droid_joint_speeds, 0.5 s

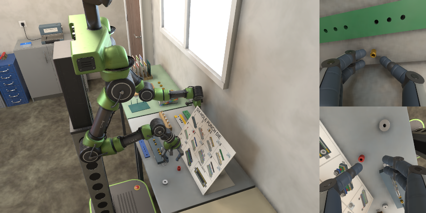R joints 4 -35 141 -11 -68 -164, 306 -256 937, 0 0 -100, -94 33 0, 38, tips 0 -28 146, 12 26 146, -12 28 147. L joints -11 29 60 -36 -81 -88, 670 162 848, 11 -11 -99, 25 96 -7, 26, tips 0 22 146, 12 -21 147, -12 -21 147. Torso joints 688. Base. Camera -26 -1121 1935, 24 78 -57, 95 -31 -2

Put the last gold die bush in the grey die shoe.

[0.00, 0.00, 0.00, 0.00, 0.00, 0.00, 0.70, 0.000, 0.000, 0.000, 0.000, 0.000, 0.000, 0.000, 0.000, 0.000, 0.00, 0.00, -0.03, 0.00, 0.02, 0.02, 0.83, 0.000, -0.002, -0.001, 0.000, 0.002, 0.001, 0.000, 0.004, -0.001, 0.000, 0.000, 0.000, 0.000]
